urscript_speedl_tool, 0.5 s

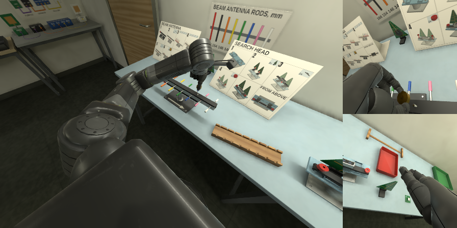R 545 220 -208, -1 99 -10, 93 5 38, 30, tips 56 104 75, 27 143 97, 4 153 102, -18 144 97, -40 123 85. L 129 363 462, 0 100 1, -25 1 -97, 10, tips 15 -28 124, 15 -63 125, 7 -45 63, -11 -42 56, -22 -42 51. Base. Head 45 50. Camera 542, -2 79 62, 100 3 0

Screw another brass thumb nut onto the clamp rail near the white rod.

speedl(in_tool([0.000, 0.000, 0.000, 0.00, 0.00, 0.00]), a=5) # right
rq_move(177) # right
set_thumb([0.000, 0.000, 0.000]) # right
set_index([0.000, 0.000, 0.000]) # right
set_middle([0.000, 0.000, 0.000]) # right
set_ring([0.000, 0.000, 0.000]) # right
set_little([0.000, 0.000, 0.000]) # right
speedl(in_tool([0.001, 0.016, 0.020, 0.00, 0.00, 0.00]), a=5) # left
rq_move(255) # left
set_thumb([0.000, 0.000, 0.000]) # left
set_index([0.000, 0.000, 0.000]) # left
set_middle([0.000, 0.000, 0.000]) # left
set_ring([0.000, 0.000, 0.000]) # left
set_little([0.000, 0.000, 0.000]) # left
set_base([0.000, 0.000, 0.000])
set_head([0.00, 0.00])
